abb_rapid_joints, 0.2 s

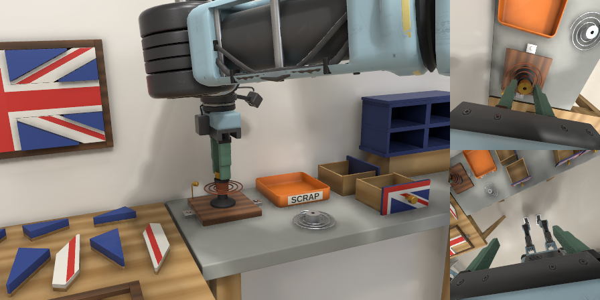R joints 131 0 -66 90 -72 112 -83, 361 59 376, 0 0 -100, 0 -100 0, 110. L joints 106 45 -86 65 85 -86 -61, 609 389 85, 0 0 -100, -99 -16 0, 34. Torso joints 434. Camera -129 503 317, 96 -16 -25, -17 -98 -4
T_ROB_R: MoveAbsJ [130.7,-0.4,-66.3,89.8,-71.5,112.5,-82.6], vmax, fine, tool0;
T_ROB_R: g_MoveTo 110.0;
T_ROB_L: MoveAbsJ [105.6,45.0,-85.7,65.2,85.4,-86.2,-60.8], vmax, fine, tool0;
T_ROB_L: g_MoveTo 34.3;
Set_torso [434.0];

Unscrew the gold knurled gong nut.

T_ROB_R: MoveAbsJ [130.6,-0.4,-66.4,89.8,-71.6,112.4,-82.5], vmax, fine, tool0;
T_ROB_L: MoveAbsJ [106.3,45.0,-87.0,65.1,86.3,-85.7,-90.4], vmax, fine, tool0;
